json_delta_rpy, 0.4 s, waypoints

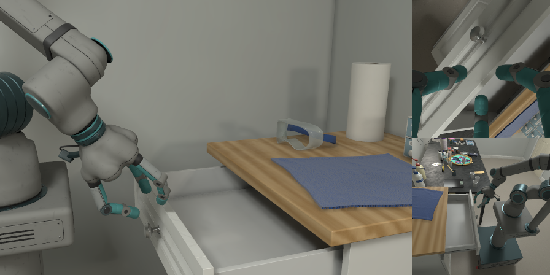R 290 -87 897, 54 22 -81, 79 21 58, 49, tips 0 -34 179, 29 18 179, -30 17 179. Camera 135 -884 1219, 33 91 -24, 94 -33 0

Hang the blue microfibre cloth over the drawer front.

{"arm": {"position": {"x": 71.2, "y": -24.4, "z": 38.6}, "rotation": {"roll": -7.0, "pitch": 5.2, "yaw": 11.1}, "thumb": {"thumb_x": 0.0, "thumb_y": 0.2, "thumb_z": -0.1}, "index": {"index_x": -0.3, "index_y": -0.3, "index_z": -0.1}, "middle": {"middle_x": 0.4, "middle_y": -0.2, "middle_z": -0.1}}}
